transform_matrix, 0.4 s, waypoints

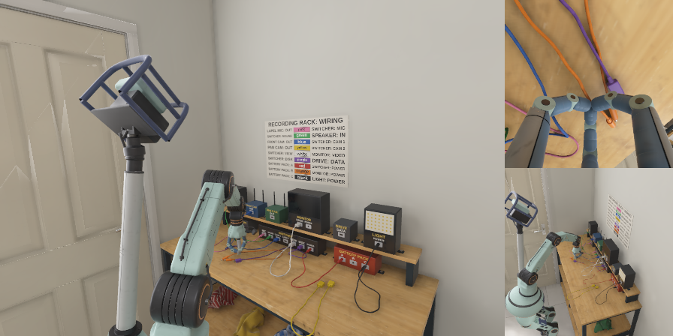R 469 338 25, 0 0 -100, -100 7 0, 1, tips 0 -6 134, 10 6 131, -4 5 134. Base. Camera -325 -543 628, 72 68 -15, 68 -73 -5
matrix: -0.067 -0.998 -0.002 0.469 -0.998 0.067 0.003 0.338 -0.003 0.002 -1.000 0.025; gripper: 0.001; thumb: 0.000 -0.006 0.134; index: 0.010 0.006 0.131; middle: -0.004 0.005 0.134
base: 0.000 0.000 0.000

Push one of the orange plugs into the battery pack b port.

matrix: -0.005 -1.000 -0.002 0.441 -1.000 0.005 0.003 0.381 -0.003 0.002 -1.000 0.008; gripper: 0.000; thumb: 0.000 0.004 0.126; index: 0.002 0.001 0.125; middle: 0.007 -0.005 0.123
